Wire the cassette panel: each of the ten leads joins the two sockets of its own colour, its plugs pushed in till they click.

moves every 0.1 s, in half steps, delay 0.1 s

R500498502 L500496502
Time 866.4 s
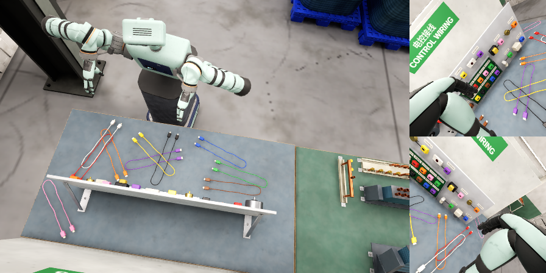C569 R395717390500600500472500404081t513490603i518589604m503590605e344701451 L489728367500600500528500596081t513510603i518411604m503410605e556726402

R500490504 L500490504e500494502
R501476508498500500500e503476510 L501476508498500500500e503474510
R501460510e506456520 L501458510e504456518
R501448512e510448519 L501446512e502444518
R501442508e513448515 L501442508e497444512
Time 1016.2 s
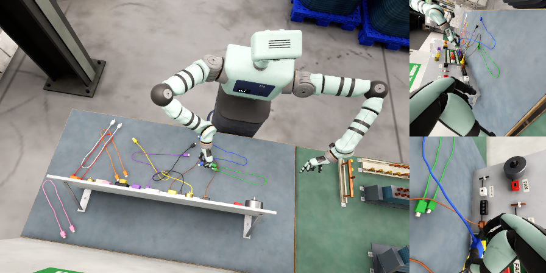C569 R514790321459587472556500417006t514527590i516553591m506538552e468702371 L654780313501586450600500503061t513511603i513411604m506464562e705708392

R499470466500468498500e495480516
R500482482500480498500
R499490492t503520488i503482488
Rt502515491i502485491
R498498502500500500500t501511494i501489494m500500499
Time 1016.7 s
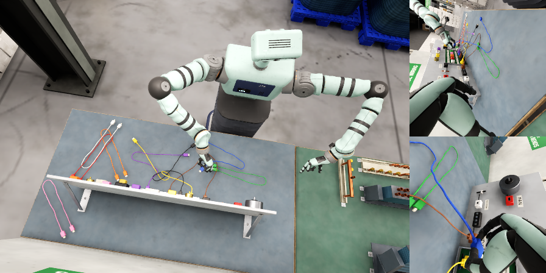C569 R515785314466587463573500431006t515527590i516553591m506538552e466697376 L654780313501586450600500503061t513511603i513411604m506464562e705708392

Rt501509495i500491495
hold
Rm500500501
B500494500
B500482500
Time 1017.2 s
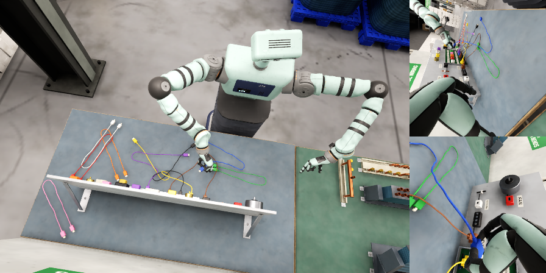C569 R515785314466587464573500432007t515526590i515553591m506538552e466697376 L654780313501586450600500503061t513511603i513411604m506464562e705708392

B501469500
B501458500
B501449500
B501443500
B501440500
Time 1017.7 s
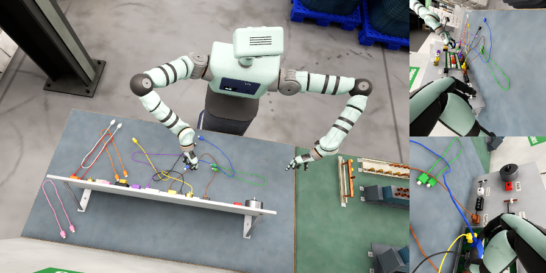C569 R489785317466587464573500431007t515526590i515553591m506538553e441697379 L628780316502586450600500503061t513511603i513411604m506464562e680708395

B501440500
R504496502 B501443500
B501449500
B501459500
B500470500
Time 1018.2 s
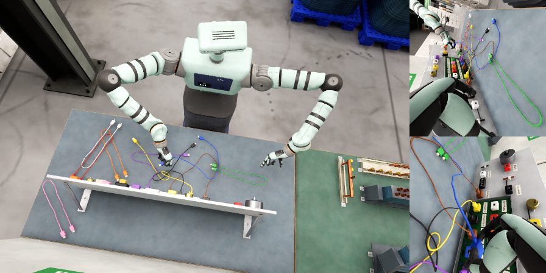C569 R462785320466587463573500432007t515526590i515553591m506538553e417697382 L601780320502586450600500503061t513511603i513411604m506464562e655708398

B500482500
hold
hold
hold
hold
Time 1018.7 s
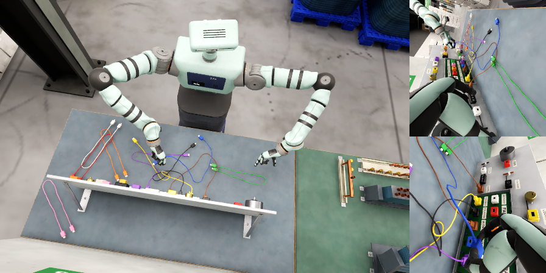C569 R457785321466587463573500432007t515526590i515553591m506538553e408697383 L596780320501586450600500503061t513511603i513411604m506464562e646708399

hold
hold
hold
hold
hold
